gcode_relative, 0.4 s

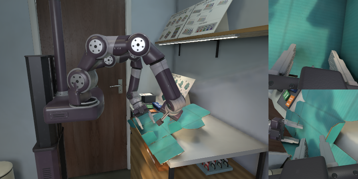R 480 -159 1029, 23 78 -59, 73 -54 -43, 28. L 423 23 907, 33 -55 -76, -92 -3 -38, 75. Base. Camera 115 -954 1363, 22 95 -22, 98 -22 0

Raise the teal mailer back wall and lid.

T1 G91 G1 X-41.2 Y31.3 Z-30.1 A-17.5 B-15.3 C18.4 S47.1
T2 G91 G1 X0.0 Y0.0 Z0.0 A0.0 B0.0 C0.0 S74.8
